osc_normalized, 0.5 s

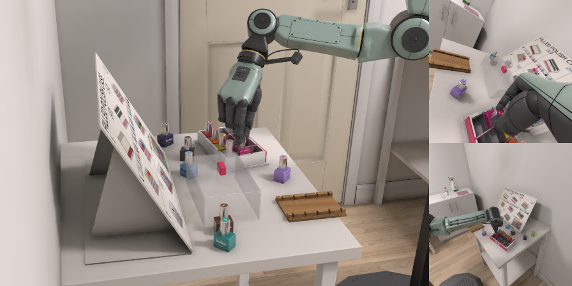R 506 -48 77, 3 3 -100, 66 75 4, 5, tips 19 39 149, 21 70 151, 8 54 76, -13 52 67. Base. Camera 865 1152 632, -22 -88 -42, -97 23 2

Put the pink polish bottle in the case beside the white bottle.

[0.001, 0.001, -0.051, 0.000, 0.000, 0.000, 0.96, -0.008, -0.047, 0.009, -0.007, 0.051, 0.013, 0.000, 0.000, 0.000, 0.000, 0.000, 0.000, 0.000, 0.000, 0.000]
